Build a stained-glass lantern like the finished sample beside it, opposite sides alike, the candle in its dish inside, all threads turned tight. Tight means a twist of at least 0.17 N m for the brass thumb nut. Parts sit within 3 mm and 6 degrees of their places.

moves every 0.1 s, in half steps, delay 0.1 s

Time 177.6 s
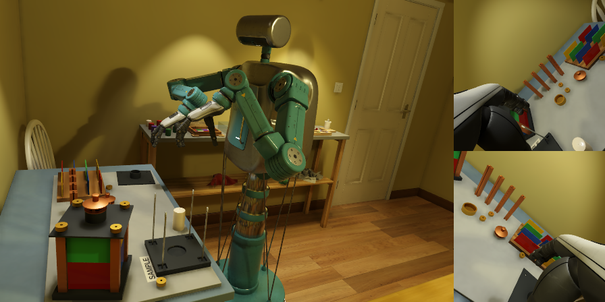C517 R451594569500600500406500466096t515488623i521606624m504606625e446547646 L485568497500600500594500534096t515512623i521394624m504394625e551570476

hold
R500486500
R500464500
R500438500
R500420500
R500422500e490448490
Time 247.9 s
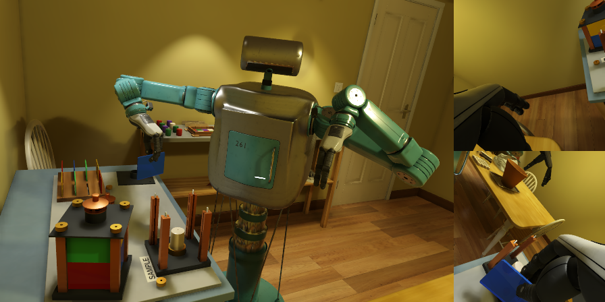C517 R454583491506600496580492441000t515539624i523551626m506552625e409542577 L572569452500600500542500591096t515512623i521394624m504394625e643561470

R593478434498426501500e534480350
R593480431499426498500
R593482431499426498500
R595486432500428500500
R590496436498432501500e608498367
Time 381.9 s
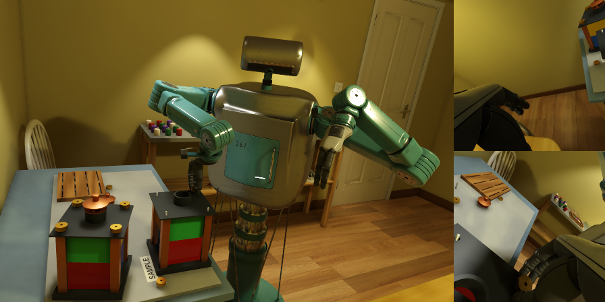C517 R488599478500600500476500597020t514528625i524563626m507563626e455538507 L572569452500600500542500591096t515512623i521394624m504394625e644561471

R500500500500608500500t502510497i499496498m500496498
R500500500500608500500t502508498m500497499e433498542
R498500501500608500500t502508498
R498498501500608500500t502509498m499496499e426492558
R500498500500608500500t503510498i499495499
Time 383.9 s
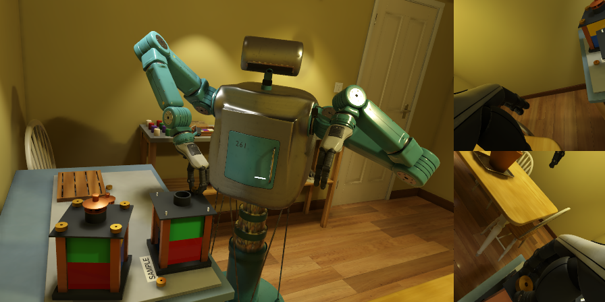C517 R488599478500600500568500427018t514529624i524561625m506562625e435506537 L573569452500600500542500591096t515512623i521394624m504394625e644561470

R500500500500430500500i500502500m500502500e436644501 Le499504498
R497500500500420500500t500499500i500503500m500503500e469626487
R496500498500408500500
R500500500500396500500i500502500m500502500
R503500500500392500500i500502500m500502500e551530427
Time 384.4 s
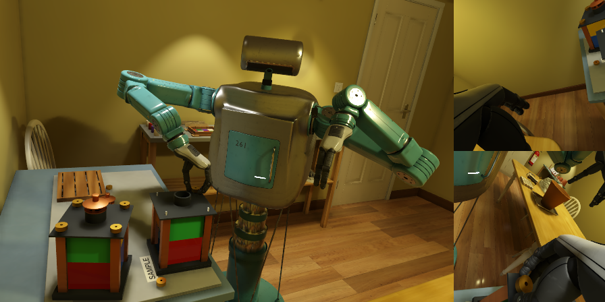C517 R488599478499600500599501483023t514527624i524565625m506565625e423537535 L572569452500600500542500591096t515512623i521394624m504394625e643561471

R502500499500392500500
R500500500500392500500t501500500
R500500500498392501500e575500433
R500500500498392501500e577484442
R500500500500392503500
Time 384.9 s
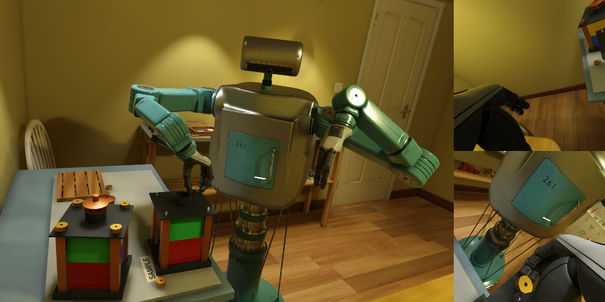C517 R488599478501600500568499573025t515527625i524567625m506567625e439543517 L572569452500600500542500591096t515512623i521394624m504394625e643561470

R499500498498392504500e568488460
R499500498498392504500e558480470
R499498498497392503500e549462481
R500500500498404501500
R498500501500444503500m501500500
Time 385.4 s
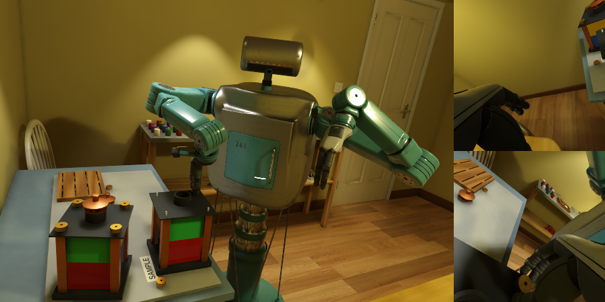C517 R488599477501600500476501597025t515527625i524567625m506567625e455538508 L572569452500600500542500591096t515512623i521394624m504394625e643561470

hold
R499500498500498500500
hold
hold
R500500500500516500500t500505500i500496500m500496500e498496501
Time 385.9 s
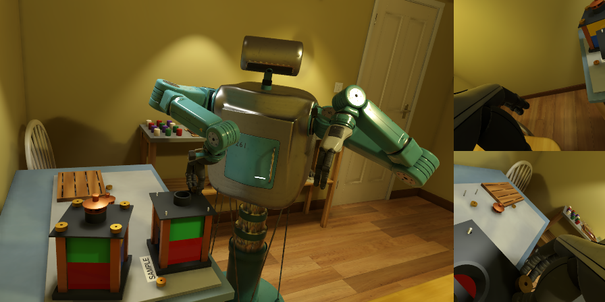C517 R488599478500600500452500588025t515527625i524567625m507567625e457537507 L572569452500600500542500591096t515512623i521394624m504394625e643561470

R500500500500536500500t500506500i500495500m500495500
R499500498500566500500i500495500m500494500
R498500501500592500500t501503499i500499499m500499499e466510515
R498500501500606500500t502506498i499498499m499498498
R500500500500608500500t502511497i499497499m499497498e441502533
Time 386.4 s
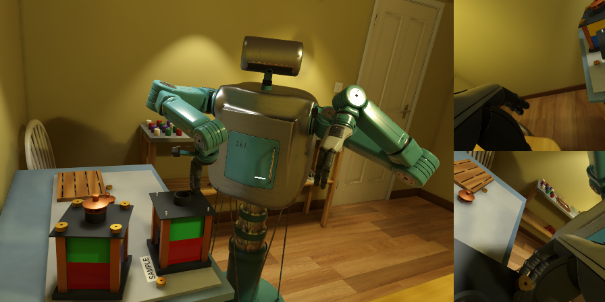C517 R488599478500600500496500600019t514529625i524563626m507563626e453538508 L572569452500600500542500591096t515512623i521394624m504394625e643561470

R500500500500608500500i499496499
R498500501500608500500t502511497i499495499m500496499e427494553
R500500503499608498500
R501500502499606498500
R500500500500606497500e435482572
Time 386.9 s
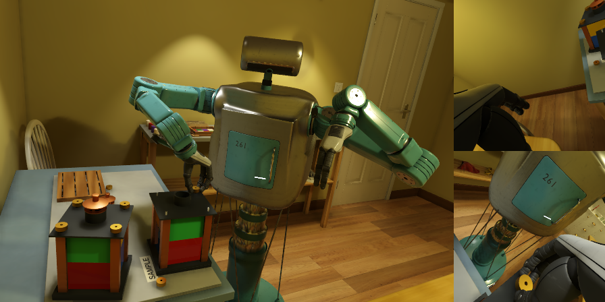C517 R488599477499600500582501557018t514530624i524563625m506563625e436538520 L572569452500600500542500591096t515512623i521394624m504394625e643561470

R500500500500608500500
R501500502500608500500e461446569
R501500502499604498500
R501498502499590498500
R503500500499574498500e540400508
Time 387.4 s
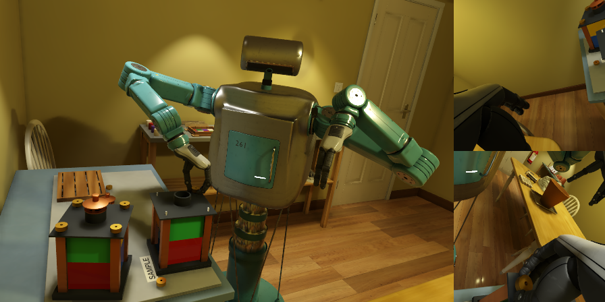C517 R488599478499600500593501463018t514530624i524563625m506563625e424527537 L572569452500600500542500591096t515512623i521394624m504394625e643561471

R504500499500564500500
R502498499500546500500
R500498500500520500500
hold
hold
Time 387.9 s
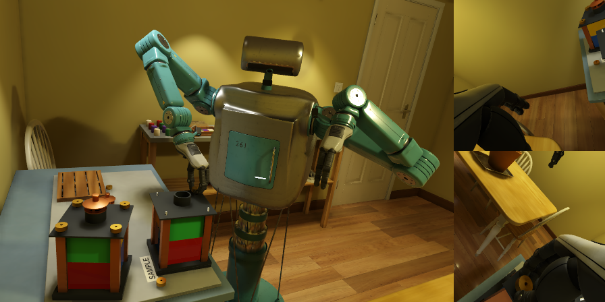C517 R488599478500600500565500424018t513530624i524563625m506563625e438502537 L573569452500600500542500591096t515512623i521394624m504394625e643561470

R504500499501484502500t503510498
R503500497500466503500t501504499i500498499m500498499
R499500498500446500500t500501500i500501500m500501500
R500500500500430500500t499500499i500502500m500502500
R500500500500420500500t499499499i500502500m500503500
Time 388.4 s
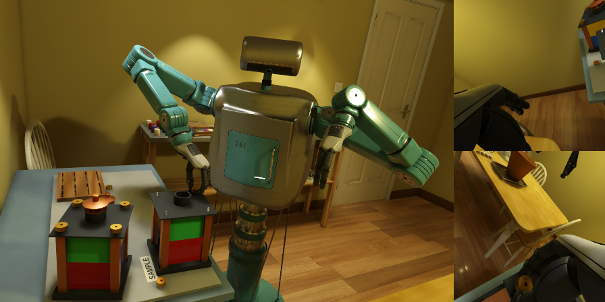C517 R488599478499600500580501441019t515529625i524563625m506563625e426519538 L572569452500600500542500591096t515512623i521394624m504394625e643561470

R497500500500408500500t499498499i500503500m500503500
R499500498500398500500t499499500
R500502500500392500500e546538431
R501502502500392500500t500500501
R501500502500392500500t501500500e570514427
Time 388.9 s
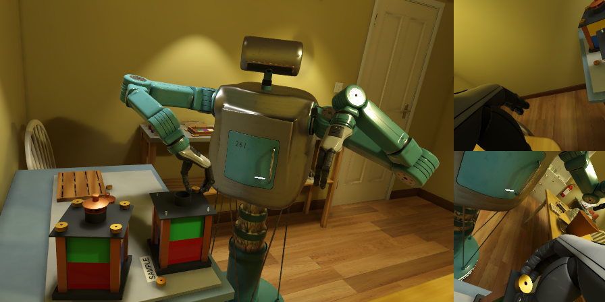C517 R488599478500600500597500522025t513527624i524566625m506566625e428539527 L572569452500600500542500591096t515512623i521394624m504394625e643561470

R500500500498392501500
R500500500500392503500t501500500e580492439
R500502500500392503500t501500500
R499500498498392504500e568484462
R497502500498392504500
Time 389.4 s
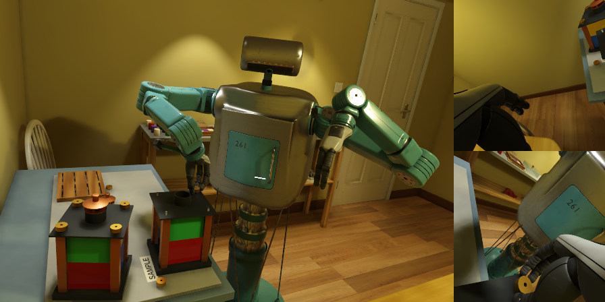C517 R488599478501600500535499594025t514526624i524566625m506567625e447540512 L572569452500600500542500591096t515512623i521394624m504394625e643561470

R497500500498392504500e546482480
R500500500498404501500
R500498500500444500500
hold
hold
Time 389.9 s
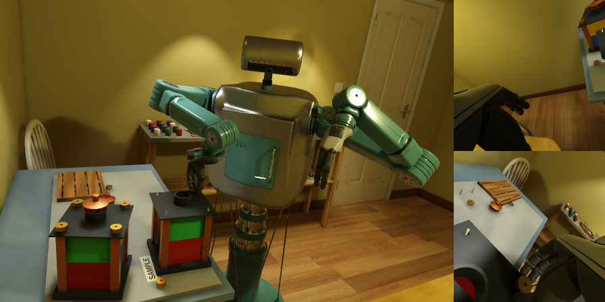C517 R488599478501600500453500588025t515527624i524566625m506567625e457537507 L573569452500600500542500591096t515512623i521394624m504394625e643561470

hold
R500500500498516501500t500504500i500497500m500496500
R500500500498536501500t500505500i500496500m500495500
R499502498500566500500i500496500e484508506
R499502498500592500500t501501500i500501500m501500500
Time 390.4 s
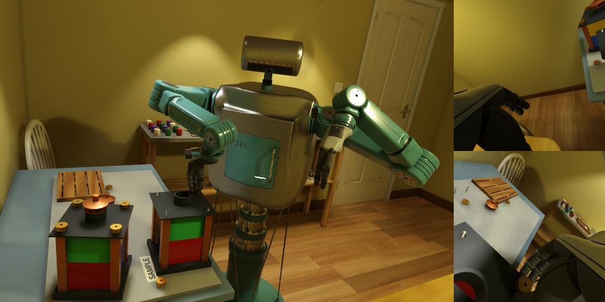C517 R488598478500600499464501593021t515528624i524564625m506564625e456538507 L572569452500600500542500591096t515512623i521394624m504394625e643561470

R500500500500606500500t502505499i500499500m500499499e454508523
R500500500502608499500t502509498i499497499m500496498
R498500501502608499500t502510497i499495499m499495498e432500543
R498500501500608500500
R498500501500608500500t502510497m500495498e424490562
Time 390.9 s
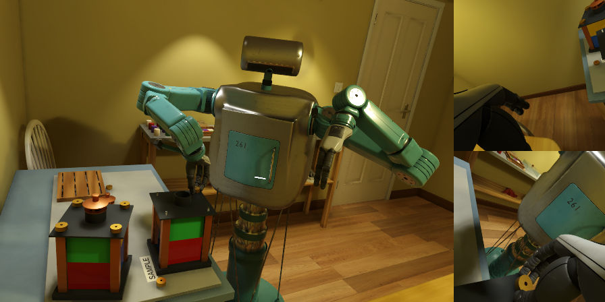C517 R488599477499600500553500585018t515530624i524563625m506563625e444540514 L572569452500600500542500591096t515512623i521394624m504394625e643561470

R500500500499606498500i499495499
R500500500499606498500e433482573
R500500500499608498500
R500498500500608500500e459452567
R500498500499604498500
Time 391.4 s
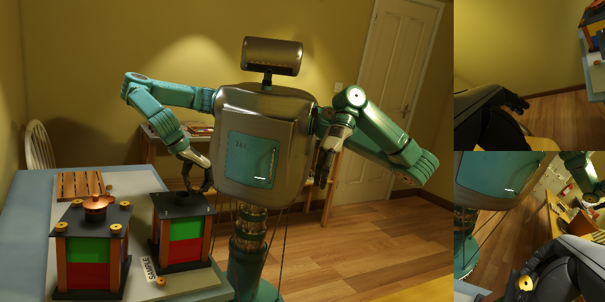C517 R488599477499600500600501502018t515530624i524563626m507563625e426536531 L572569452500600500542500591096t515512623i521394624m504394625e643561470

R501500502499584498500e501424536
R501500502499564498500
R502500499500556500500
R502500499500550500500
R500498500500532500500
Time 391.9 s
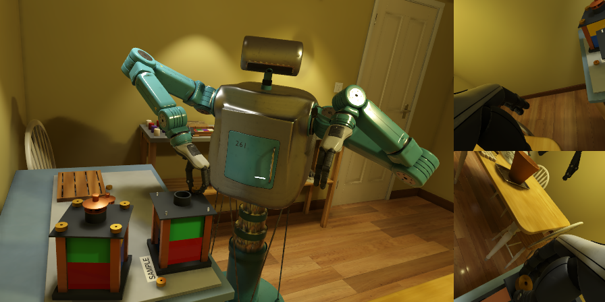C517 R488599478499600500575500434018t515530624i523563626m507563625e428515539 L572569452500600500542500591096t515512623i521394624m504394625e643561470

R500498500502514499500
Rt500510498
hold
R502500499500498500500t500508498i500496499m500496499
R502500499498486501500t500503499i500499499m500498499
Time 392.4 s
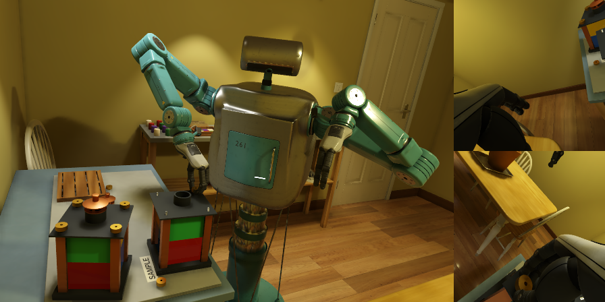C517 R488599478500600501565500424018t514530624i523563626m507563625e435505537 L572569452500600500542500591096t515512623i521394624m504394625e643561470

R502498499500470500500t501500500i500501500m500501500
R502498499500448500500t501499500i500502500m500502500e431620508
R500498500500430500500i500503500m500503500e444638502
R497500500500418500500t499500499e473624483
R497500500500406500500t499500499
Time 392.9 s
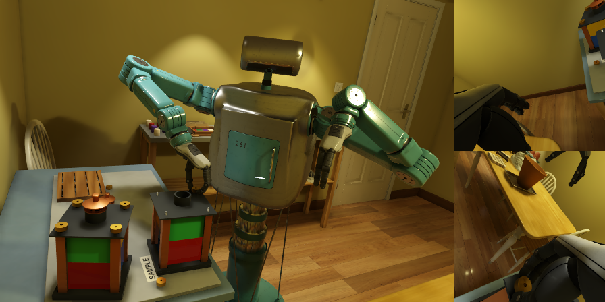C517 R488598478499600500587501452022t516527625i524564625m507564625e422528538 L572569452500600500542500591096t515512623i521394624m504394625e643561470

R502500499500398500500i500502500
R503502500500392500500e549530431
R501500502500392500500
R500500500500392500500m500501500e571508426
R500500500501392502500
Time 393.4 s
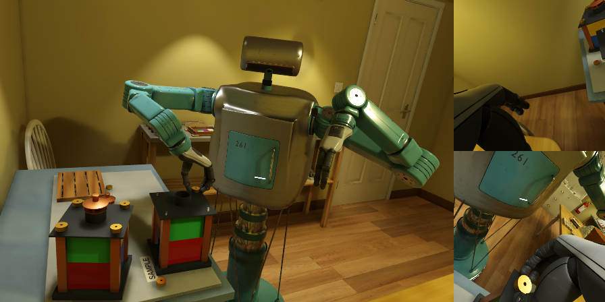C517 R488598477500600500591500541024t515527624i524567625m507566625e431543524 L572569452500600500542500591096t515512623i521394624m504394625e643561470

R500500500500392503500e578490441
R500500500498392501500t500500501m500501501
R500500500497392503500e566486461
R500502500498392504500e560478469
R499500498498392504500i500499500e550462479
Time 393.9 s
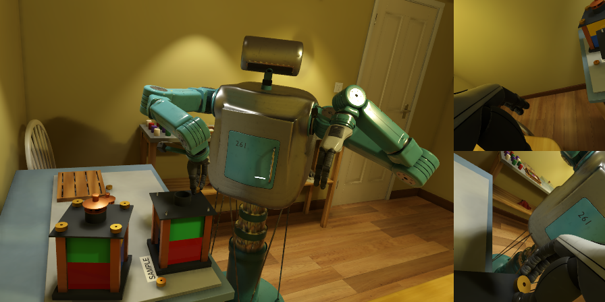C517 R488598478501600500515500599026t515527624i524567625m507567625e450542510 L572569452500600500542500591096t515512623i521394624m504394625e643561470

R499500498500406503500
R498498501500446500500
R498500501500482500500
hold
hold
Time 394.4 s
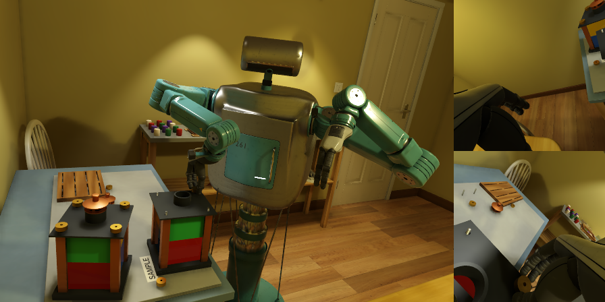C517 R488598478500600500453500588025t515527625i524566625m507567626e457537507 L572569452500600500542500591096t515512623i521394624m504394625e643561470

R500500500500516500500t500505500i500497500m500495500
R500500500500536500500t500506500i500496500m500494500e494502502
R500502500500566500500t500503500i500495500m500494500
R500502500500594500500t501503499i500500499m500499499e467510514
R500500500500606500500t502507498i500499499m499497498
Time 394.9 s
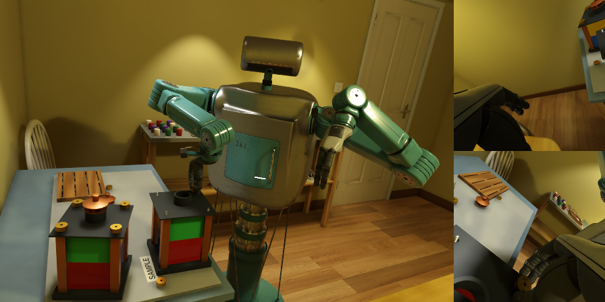C517 R488598478500600500478500597019t514529625i524564625m507563626e455538507 L572569452500600500542500591096t515512623i521394624m504394625e643561470

R499500498500606500500t502512497i499497499m499496498e441504533
R500500500500606500500t502512497i499496499
R498498501499608498500i499495499m500495498e427496550
R498498501499608498500
R501500502500606500500e429484569
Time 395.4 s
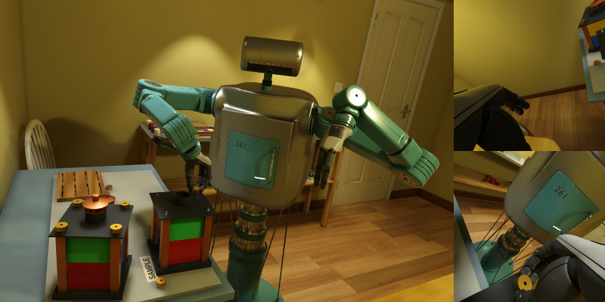C517 R488599477499600500569501572018t514531624i524564625m506563625e440539516 L572569452500600500542500591096t515512623i521394624m504394625e643561470

R501500502500606500500
R500498500499606498500e445466574
R500500500499608498500
R500500500499604498500e483428555
R503498500500588497500 Le499500498
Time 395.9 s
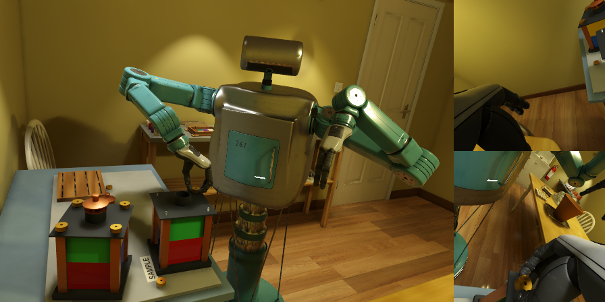C517 R488599477499600500598501482018t514531625i524563625m506563625e424531534 L572569452500600500542500591096t515512623i521394624m504394625e643561471

R503498500500572497500
R504500499500562500500
R502498499500548500500
R502498499500524500500
hold
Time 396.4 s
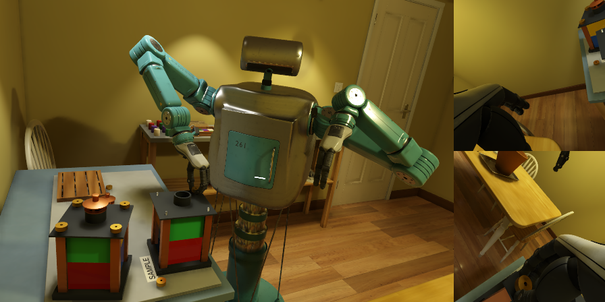C517 R488599478500600500567500426018t514530624i524563625m506563625e436505537 L572569452500600500542500591096t515512623i521394624m504394625e643561470

hold
hold
R503500497500484500500t502506498i500498499m500498499
R503500497500466500500t500501500i500500501m500500501
R500498500500446500500t500501500i500502500m500502500e412636516
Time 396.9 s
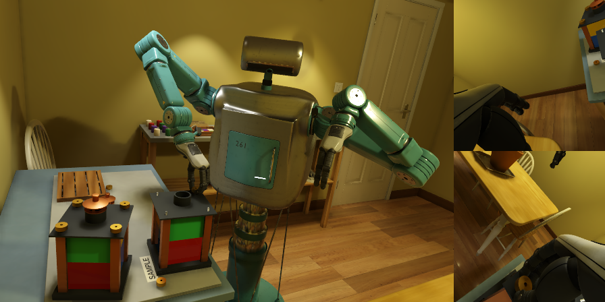C517 R488599478499600500568501427018t513529625i524562625m506562625e435506537 L573569452500600500542500591096t515512623i521394624m504394625e643561470

R500498500500430500500t499499500i500503500m500502500e440636500 Le499504498
R496500498500420500500t499499500i500503500m500503500
R499500498500410500500t499499499
R503502500502402499500m500502500
R502502499502400499500t501499500e545534435
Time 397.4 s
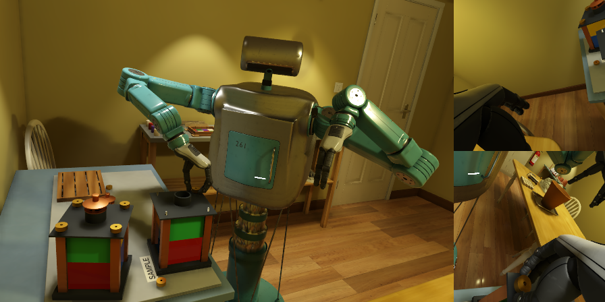C517 R488598478499600500599501483024t514527625i524566625m506566626e423535534 L572569452500600500542500591096t515512623i521394624m504394625e643561470

R500500500500398500500
R500498500500398500500e563510435
R500502500500400500500
R500502500498400501500e571494444
R498502501498398501500
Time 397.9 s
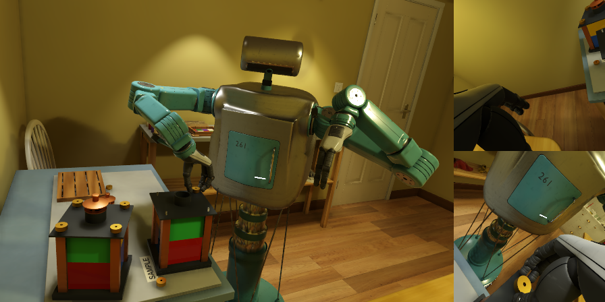C517 R488598477501600500573499569025t514526625i524566625m506567625e438542517 L572569452500600500542500591096t515512623i521394624m504394625e643561470

R498500501500398503500e565488462
R500500500500400503500
R499500498498400501500e548486476
R500500500498400501500
R500500500498400501500e529468491
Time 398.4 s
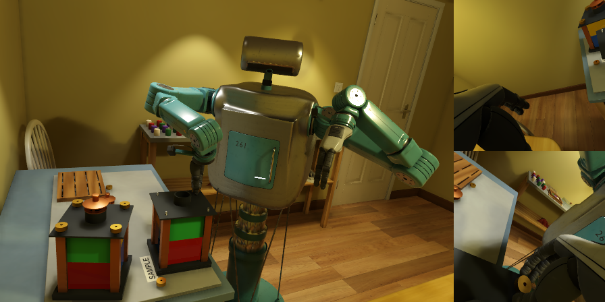C517 R488598478501600500488500599025t514526625i524566625m506567625e454539508 L572569452500600500542500591096t515512623i521394624m504394625e643561470

R500500500500418500500e523460497
R500500500500458500500
hold
R499500498500500500500
hold
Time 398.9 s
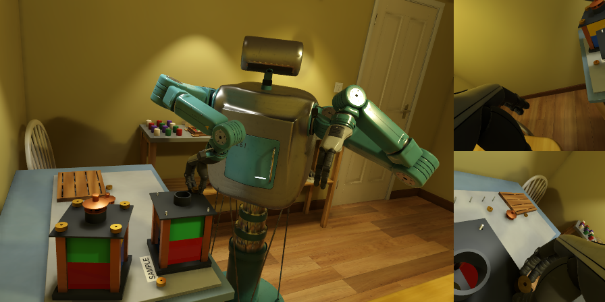C517 R488598478500600500437500577025t514526625i524566625m506567625e458534507 L572569452500600500542500591096t515512623i521394624m504394625e643561470

hold
R500500500500516500500t501507500i500495500m500495500
R500500500500536500500
R500500500500564500500i500495500m500495500
R500500500500586500500t501504498i499499499m500499499e481514505
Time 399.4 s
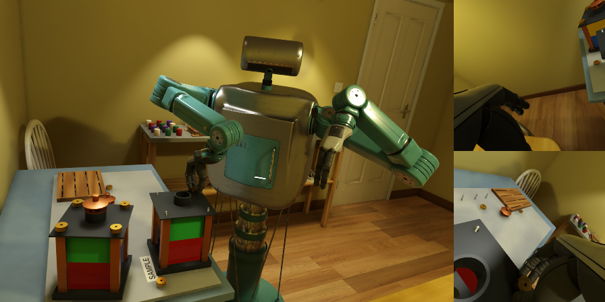C517 R488598477500600500447500585020t515529625i524564626m506564626e458535507 L572569452500600500542500591096t515512623i521394624m504394625e643561470

R500502500500598500500t501508497i499497498m500497498
R500500500500600500500t502511496i499496498m500496497e457508520
R498500501500600500500
R498500501500600500500i499495499e438496538
R501498502500600500500
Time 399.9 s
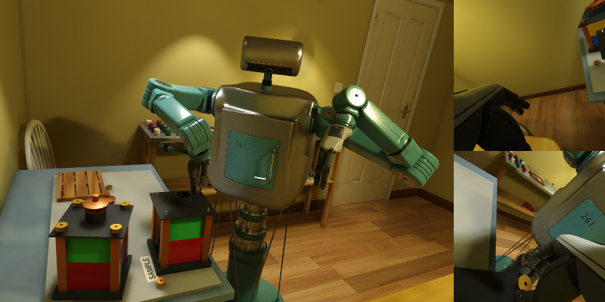C517 R488599477499600500530501595018t514531624i524563625m507564625e449538511 L572569452500600500542500591096t515512623i521394624m504394625e643561470

R501498502500600500500t502510498e431490554
R500498500499600498500
R500498500499600498500e435482566
R500500500500600497500
R502500499502600499500e455464565
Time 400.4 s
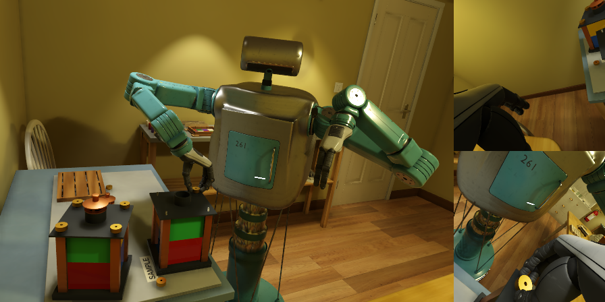C517 R488599478499600500595501533018t514531624i524563625m507563624e431535525 L572569452500600500542500591096t515512623i521394624m504394625e643561470

R502498499500600500500
R502498499499596498500e493424548
R502498499499576498500
R500498497499554498500t505510497
R502500496500544500500
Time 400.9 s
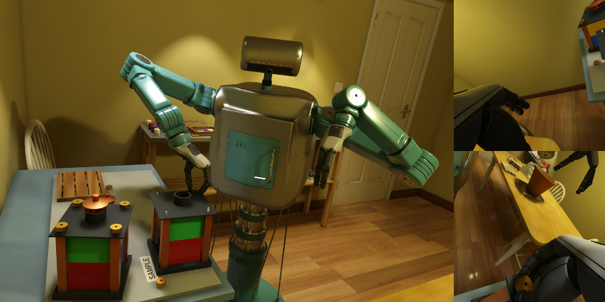C517 R488599478499600500587501451018t512531624i524562625m507564625e426519538 L572569452500600500542500591096t515512623i521394624m504394625e643561470

R500500497500542500500
R502498499500538500500e571420488
R503498500500524500500
Rt507511498m500498500
hold
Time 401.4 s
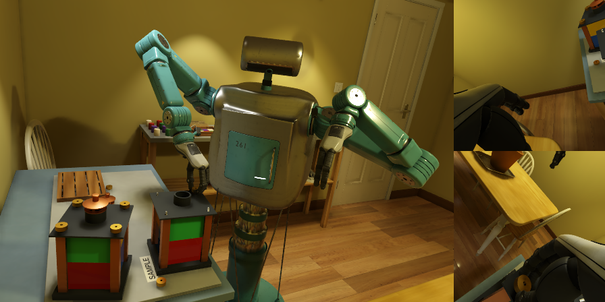C517 R488599477500600500566500425017t512531624i524563625m507562624e439502536 L572569452500600500542500591096t515512623i521394624m504394625e643561470

hold
R506500501500484500500t505508498i499496499
R506502501500466500500t500503499i500499499m500499499
R502502499500446500500t497500499i500501500m500501500
R502502499500430500500t497500499i500502500m500502500
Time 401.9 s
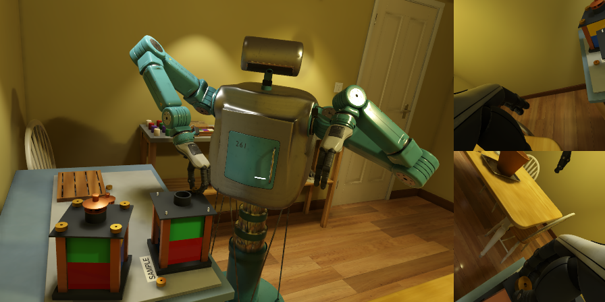C517 R488599478499600500574500432019t515529625i524562625m506563625e431510538 L572569452500600500542500591096t515512623i521394624m504394625e643561470

R500500500502416499500t497499499i500503500m500502500
R499500498502402499500t499499500i500504500m500503500
R499500498502392499500t499498500m500502500
R500502500502386499500e551544427
R501500502500386500500t501499500
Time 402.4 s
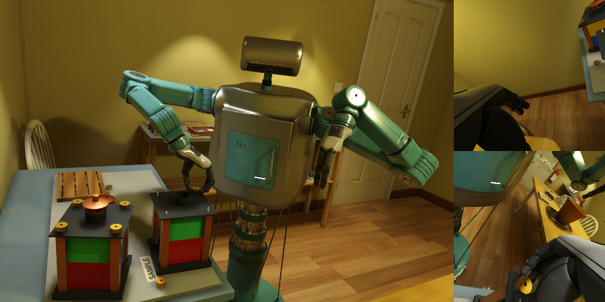C517 R488599478499600500600501506025t513527624i524567625m507566625e426537530 L572569452500600500542500591096t515512623i521394624m504394625e643561470

R503500500500386500500t502500500m500501500e572514430
R500500500500400500500
R500500500503442500500t502500500
hold
hold
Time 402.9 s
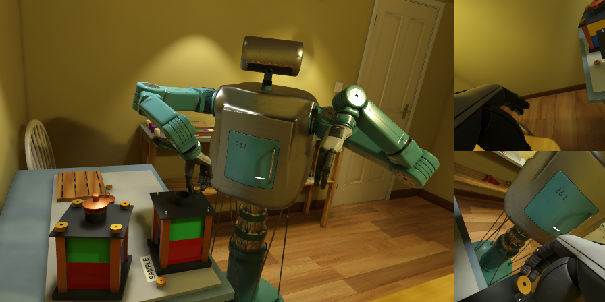C517 R489599478500600500559500581027t514526624i524567625m507567625e441541515 L573569452500600500542500591096t515512623i521394624m504394625e643561470

hold
hold
R499502498t500501500
R497502497500502500500t500504500i500494500m500494500
R497502497500506500500i500491500m500491500
R499500498500512500500t500504500i500496500m500496500
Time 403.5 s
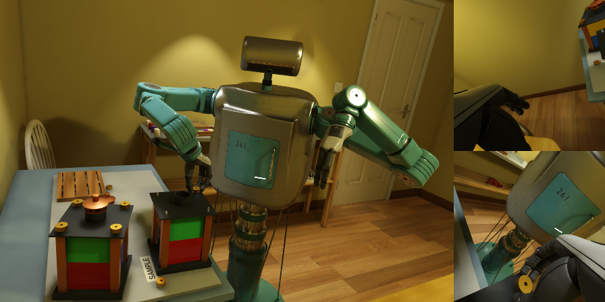C517 R488599477500600500559500581024t515527624i524566625m507566625e442541514 L572569452500600500542500591096t515512623i521394624m504394625e643561470

R499500498498520501500t500499500i500499500m499500500e486492511
R499502498498530501500t501511497i499495498m499495498
R499500498500536500500t502522492i498489496m499489495
R499500498499540498500t503529488i497484494m500485493
R500500500499542498500t503524491i497487495m500487494
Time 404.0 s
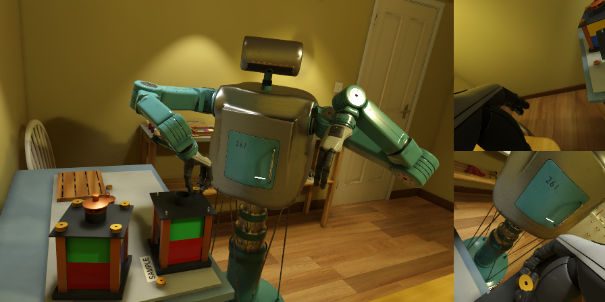C517 R488599477499600500575500566017t515531624i524563625m506563625e438541518 L572569452500600500542500591096t515512623i521394624m504394625e643561470

R500498500500542500500t505525490i497486495m499486494e472490529
R500498500500538500500t506527489i497486495m499485493
R500498497500532500500t508527489
R500498497499522498500
R500500497499514498500
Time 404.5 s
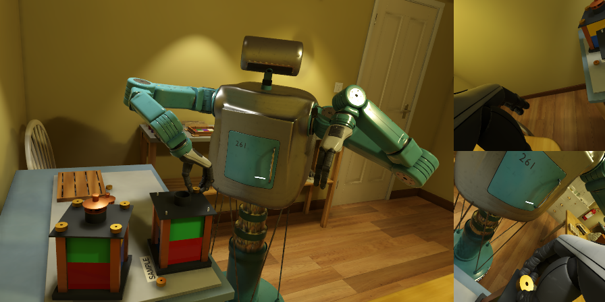C517 R488599478499600500593500537016t512532623i524561625m507563625e431540524 L572569452500600500542500591096t515512623i521394624m504394625e643561470

R500500497500510500500
R500498497500510500500
R499498498500510500500t509527489
R500500500500512500500
R500500500500518500500
